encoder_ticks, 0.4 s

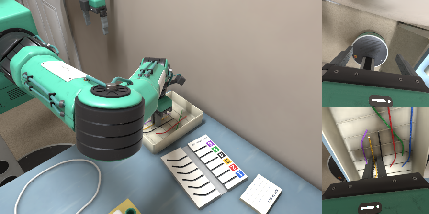R joints 28 105 -45 136 87 -69 44, 329 -448 819, 0 0 -100, -12 -99 0, 10. L joints 100 17 -81 113 -76 97 -82, 424 -18 989, 0 0 -100, 0 -100 0, 110. Torso joints 517. Camera -100 -888 1441, 53 52 -67, 70 -72 0
2362,3245,1534,3598,3037,1266,2554,10,3187,2244,1129,3337,1181,3155,1112,110,517

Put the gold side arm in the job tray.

2400,3282,1588,3605,3125,1218,2528,29,3187,2244,1129,3338,1181,3155,1112,110,517
